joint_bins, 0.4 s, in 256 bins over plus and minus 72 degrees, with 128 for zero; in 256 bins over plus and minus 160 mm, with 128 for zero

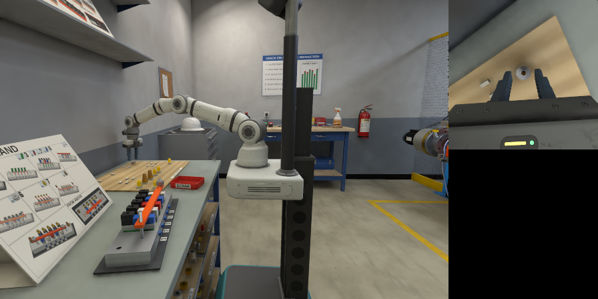R joints 19 66 45 -1 63 7, 782 -258 50, 11 -5 -99, -44 -90 0, 38. Torso joints 527. Base. Camera 89 1102 347, 9 -98 -18, -100 -9 -2

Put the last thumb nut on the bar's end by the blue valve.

128 131 129 128 124 128 88 128 128 128 128
